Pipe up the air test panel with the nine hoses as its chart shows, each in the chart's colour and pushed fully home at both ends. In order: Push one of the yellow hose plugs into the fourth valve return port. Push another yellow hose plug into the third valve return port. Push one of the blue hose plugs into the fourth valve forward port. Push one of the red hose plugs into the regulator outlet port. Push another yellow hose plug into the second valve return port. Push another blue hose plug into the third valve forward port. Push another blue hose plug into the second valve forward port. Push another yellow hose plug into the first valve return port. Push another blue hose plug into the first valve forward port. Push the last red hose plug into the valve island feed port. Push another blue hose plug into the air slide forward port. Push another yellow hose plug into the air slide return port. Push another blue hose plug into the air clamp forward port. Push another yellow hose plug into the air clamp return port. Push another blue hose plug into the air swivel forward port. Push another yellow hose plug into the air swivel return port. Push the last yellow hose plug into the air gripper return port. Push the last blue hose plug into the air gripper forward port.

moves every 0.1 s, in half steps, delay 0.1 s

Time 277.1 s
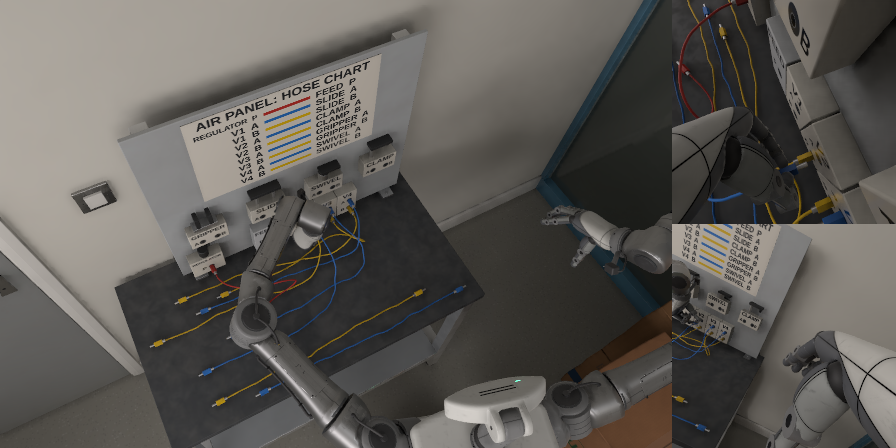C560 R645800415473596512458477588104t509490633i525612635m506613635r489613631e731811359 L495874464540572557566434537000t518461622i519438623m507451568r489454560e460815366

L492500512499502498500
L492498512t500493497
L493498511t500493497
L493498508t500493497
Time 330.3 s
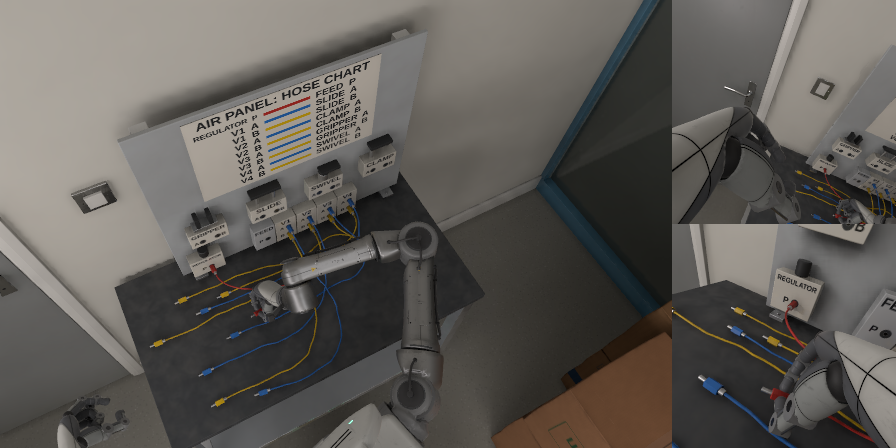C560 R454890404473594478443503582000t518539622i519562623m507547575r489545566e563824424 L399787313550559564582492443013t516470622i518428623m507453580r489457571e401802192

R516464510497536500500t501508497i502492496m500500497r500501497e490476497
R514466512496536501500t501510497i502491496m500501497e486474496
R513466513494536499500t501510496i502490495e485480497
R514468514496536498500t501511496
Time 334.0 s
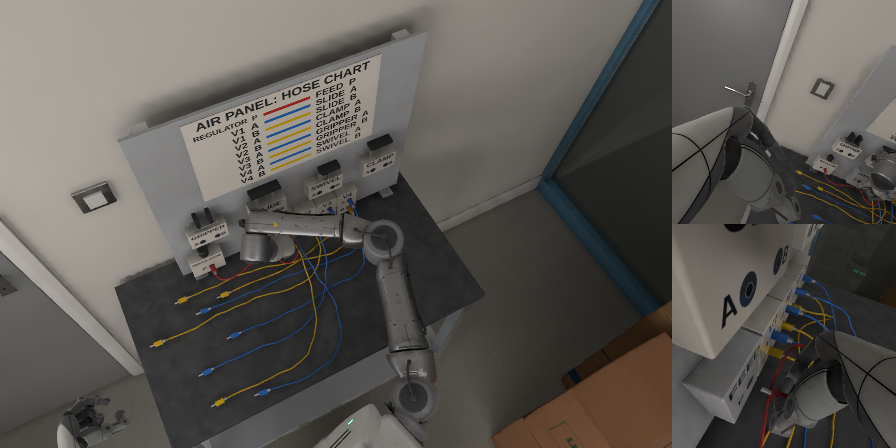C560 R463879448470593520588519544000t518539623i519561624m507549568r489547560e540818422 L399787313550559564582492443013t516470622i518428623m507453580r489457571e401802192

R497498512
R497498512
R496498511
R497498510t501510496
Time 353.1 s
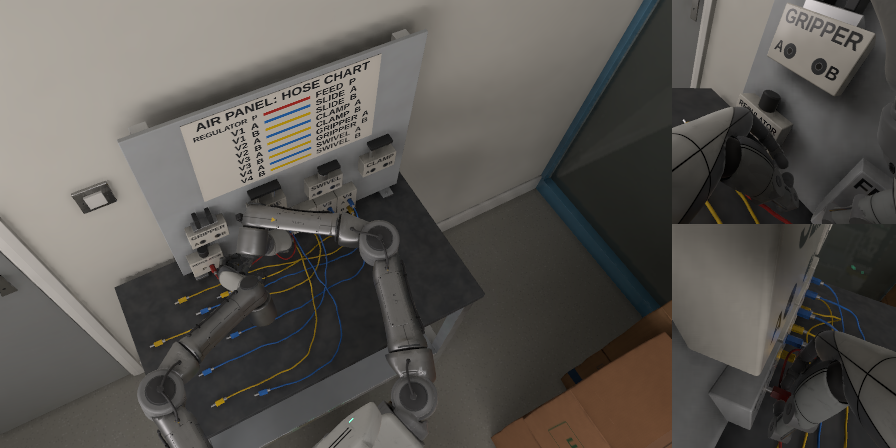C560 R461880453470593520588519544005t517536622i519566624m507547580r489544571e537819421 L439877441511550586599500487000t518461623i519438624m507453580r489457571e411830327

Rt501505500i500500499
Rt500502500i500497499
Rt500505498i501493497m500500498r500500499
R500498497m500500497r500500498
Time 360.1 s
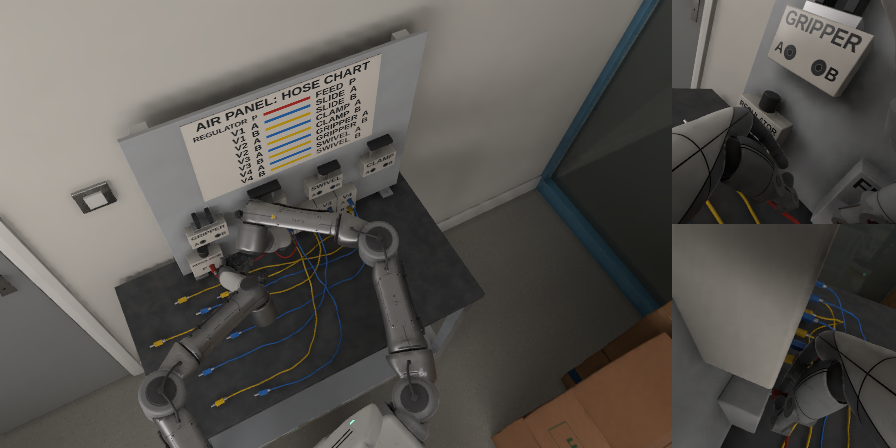C560 R460879455470593519588519544000t518540624i519561625m507549567r489547560e536819421 L439877441511550586599500487000t518461623i519438624m507453580r489457571e411830327

R497498500t505535479
R499498496t505535479
Rt505534479
Rt505534479
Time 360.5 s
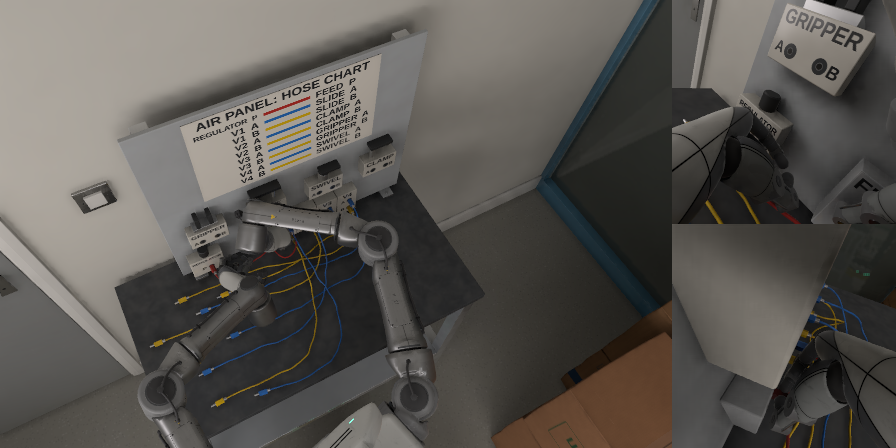C560 R460879455470593520588519544000t518541624i519561625m507549567r489547560e536818421 L439877441511550586599500487000t518461623i519438624m507453580r489457571e411830327

Rt505534479
Rt505534479
Rt505534479 L499496496t500501500i500499500
Rt505534479 L499492486t499505500i499496500
Rt505534479 L499486473t499508500i499492500
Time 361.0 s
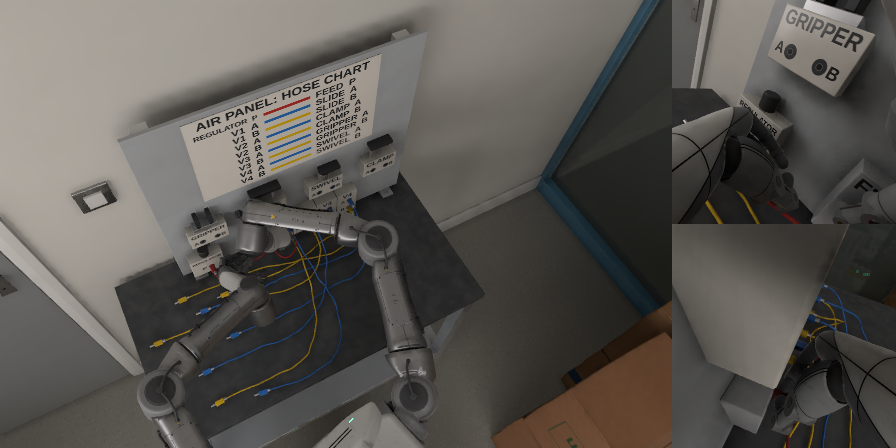C560 R460879455469593520588519544000t518541624i519561625m507549567r489547560e536818421 L439877440511550586599500487000t518461623i519437624m507453580r489457571e410830327

Rt505534479 L495476455t499508500
Rt505534479 L494468438
Rt505534479 L489458422
Rt505534479 L487452413
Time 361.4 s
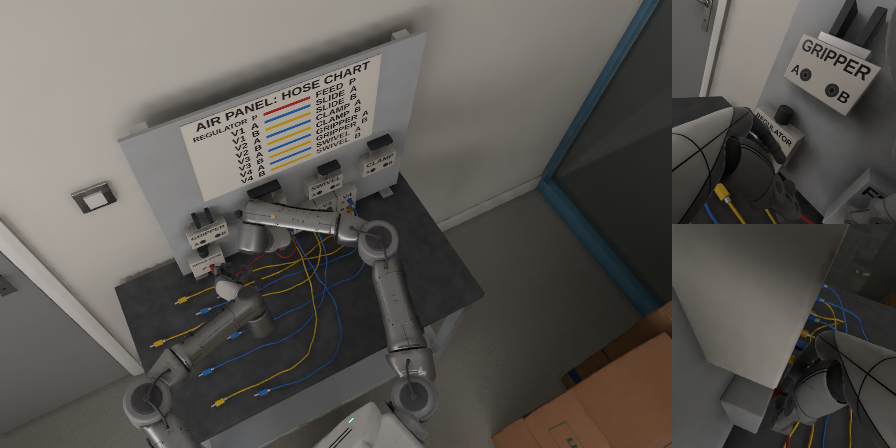C560 R460879455469593520588519544000t518541624i519561625m507549567r489547560e536818421 L437871430511550586599500487012t516470622i518430624m507453580r489457571e405826322

Rt505534479 L485448407500502500500
Rt505534479 L483446408499504498500
Rt505534479 L482444410497506500500
Rt505534479 L479442409497508500500i500499499
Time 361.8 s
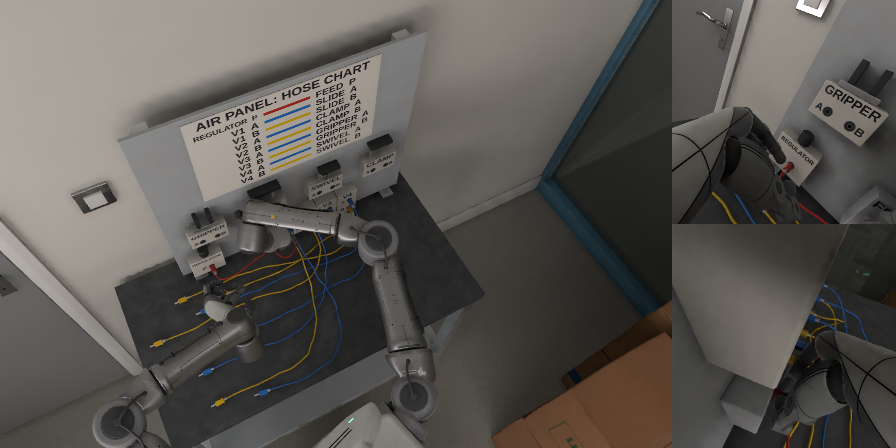C560 R460879455470593520588519544000t518541624i519561625m507549567r489547560e536818421 L434860410513550586599500485013t516470623i518429624m507453580r489457571e394817309

Rt505534479 L476442412496510498500
Rt505534479 L474440413496512498500
Rt505534479 L474440413496512498500
Rt505534479 L474438413497512500500
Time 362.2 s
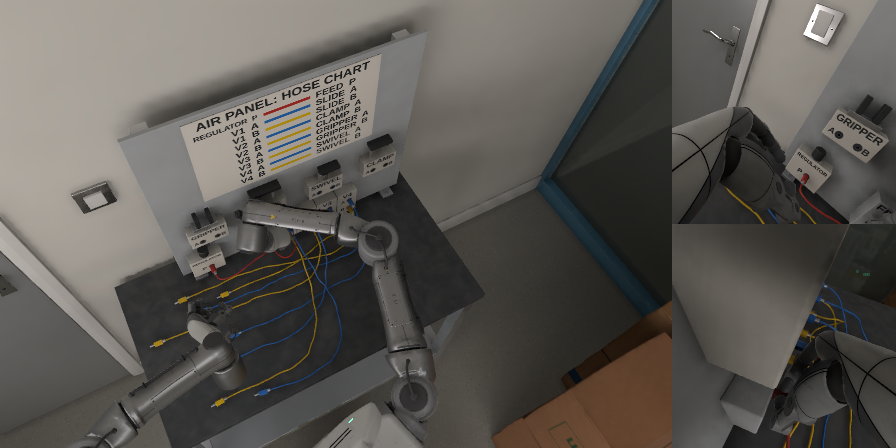C560 R460879455470593520588519544000t518541624i519561625m507549567r489547560e536818421 L429848391520552583598499478013t516470622i518429623m507453580r489457571e385807289

Rt505534479 L475438415497512500500
Rt505534479 L473438414496512498500e489466373
Rt505534479 L471438416496512498500e496470367
Rt505534479 L471436416496512498500
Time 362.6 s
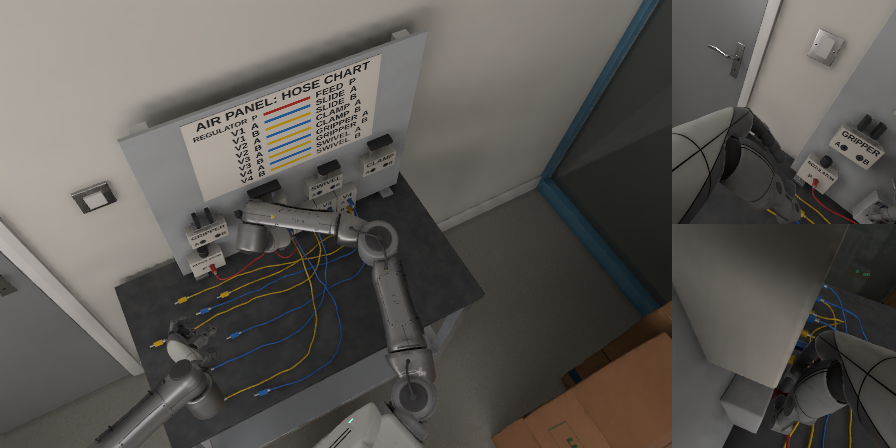C560 R460879455470593520588519544000t518541624i519561625m507549567r489547560e536818421 L423835373526554580595498470013t516470622i518428623m507453580r489457571e381799263

Rt505534479 L470436417496514498500
Rt505534479 L468436418496514498500
R500500497t505534479 L469434420497512500500
Rt505534479 L469434420497512500500
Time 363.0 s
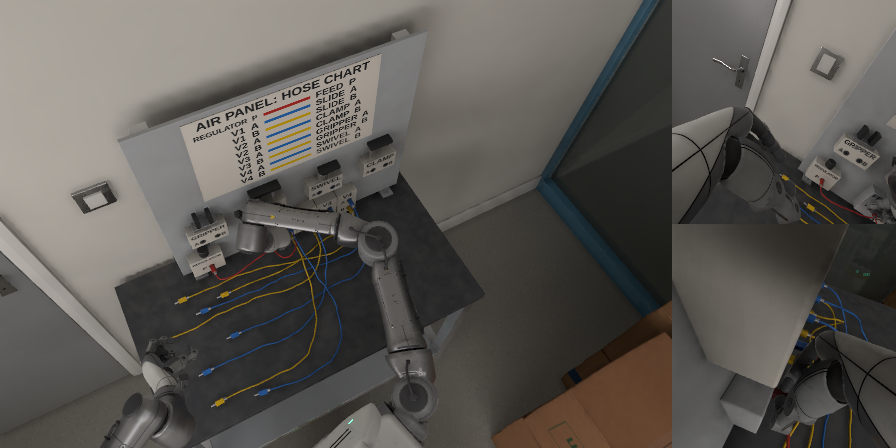C560 R460879455470593520588519544000t518541624i519562625m507549567r489547560e536819421 L417821355533556576592496462013t516470622i518428623m507453580r489457571e383796234

Rt505534479 L468434421496514498500
Rt505534479 L466434419496514498500
Rt505534479 L465434421499514498500
Rt505534479 L465432421499512498500
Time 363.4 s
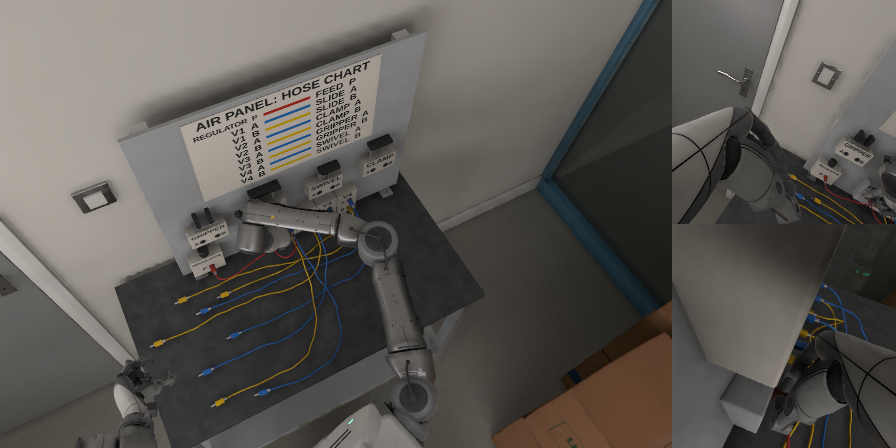C560 R460879455470593520588519544000t518541624i519562625m507549567r489547560e536819421 L410808337540558571589495454013t516470622i518428623m507453580r489457571e390799211

Rt505534479 L464432423497512500500
Rt505534479 L466434425497512500500
Rt505534479 L469442432498512497500
Rt505534479 L474450444499510498500
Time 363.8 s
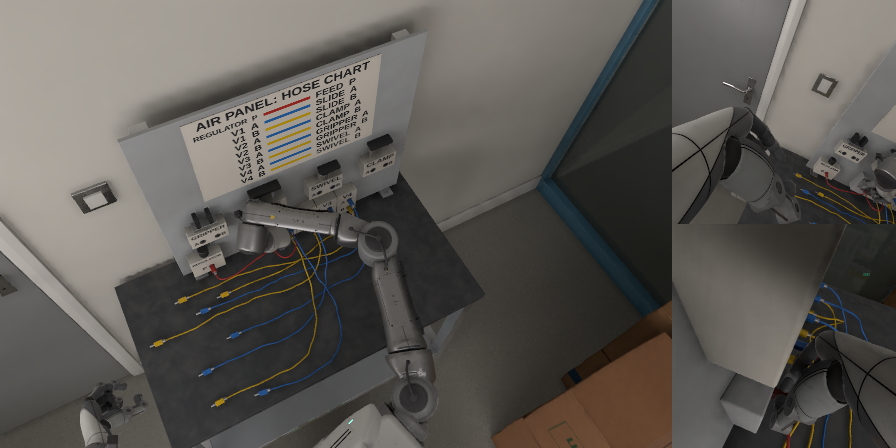C560 R460879455470593520588519544000t518541624i519562625m507549567r489547560e536819421 L403794321546559566585493447013t516470622i518428623m507453580r489457571e398802196

Rt505534479 L482462461499508498500
Rt505534479 L489476473
Rt505534479 L496488488500502500500
Rt505534479
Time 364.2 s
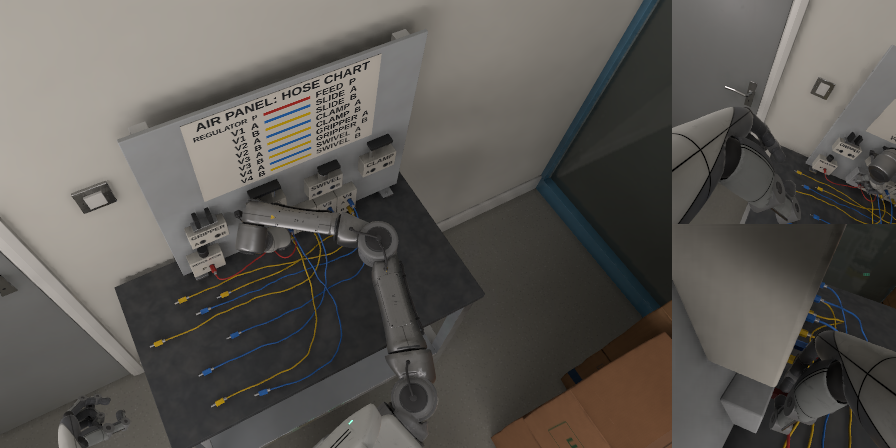C560 R460879455470593520588519544000t518541624i519562625m507549567r489547560e536819421 L399787313550559564582492444013t516470622i518428623m507453580r489457571e401802192

Rt505534479
Rt505534479 L502498499
R502498499t505534479
Rt505534479
Rt505534479
Rt505534479
Rt505534479
Rt505534479
Rt505534479
Rt505534479
Rt504533481
Rt504529483i507471479m500500502r500499501
Rt501513492i503486491m500499506r500498505
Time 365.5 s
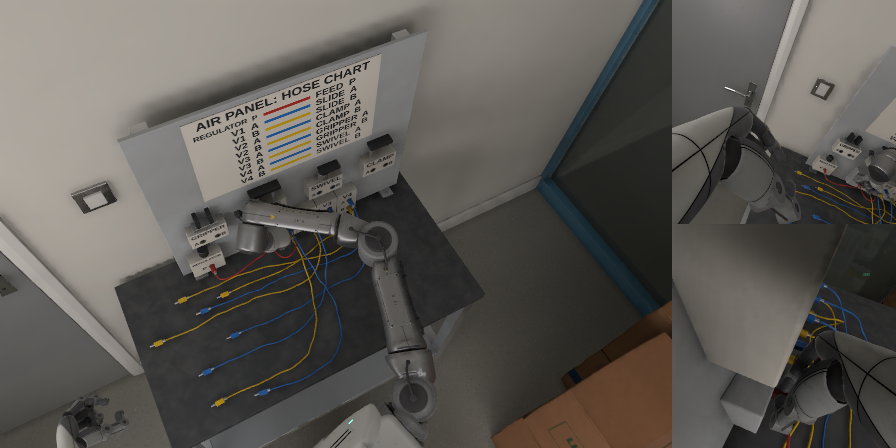C560 R460879455470593520588519544000t518541624i519562625m507549567r489547560e536819421 L399787313550559564582492443013t516470622i518428623m507453580r489457571e401802192

Rt499495498i500504498m500500507r500497507
R502498499t498489499i499510499m500499506r500499506
Rt498488500i499511500r500499506
Rt499493500m500500502
